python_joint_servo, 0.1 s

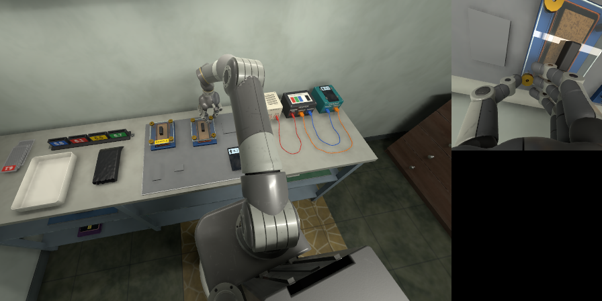R joints 15 65 18 65 -37 62 -102, 753 -67 70, 0 0 -100, -1 100 0, 21, tips 0 -22 175, 30 17 177, 0 22 178, -30 17 177. Torso joints 859. Camera 5 130 894, 50 -20 -84, -36 -93 0
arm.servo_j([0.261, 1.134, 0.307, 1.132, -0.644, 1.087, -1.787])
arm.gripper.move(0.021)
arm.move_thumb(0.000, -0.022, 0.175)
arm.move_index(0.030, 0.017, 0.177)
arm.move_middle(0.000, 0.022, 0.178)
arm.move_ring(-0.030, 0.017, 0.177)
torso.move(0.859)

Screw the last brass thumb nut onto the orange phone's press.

arm.servo_j([0.216, 1.118, 0.225, 1.139, -0.545, 1.065, -1.370])
arm.gripper.move(0.006)
arm.move_thumb(0.000, -0.014, 0.173)
arm.move_middle(0.000, 0.015, 0.176)
